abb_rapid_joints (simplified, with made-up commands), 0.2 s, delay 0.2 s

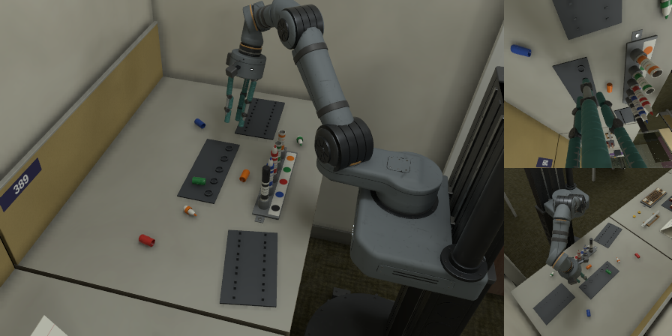R joints 3 47 46 71 -9 87 -19, 540 -268 872, 10 30 -95, -87 -43 -23, 35. Torso joints 672. Base. Camera 223 851 1705, 17 -73 -66, -97 -26 3
MoveAbsJ [2.8,47.1,45.6,71.0,-9.2,87.5,-19.2], v10, fine, tool0;
g_MoveTo 35.1;
Set_torso [671.9];
Set_base [0.0,0.0,0.0];

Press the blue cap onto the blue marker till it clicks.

MoveAbsJ [5.3,37.9,48.6,65.9,-12.0,80.8,-45.0], v200, fine, tool0;
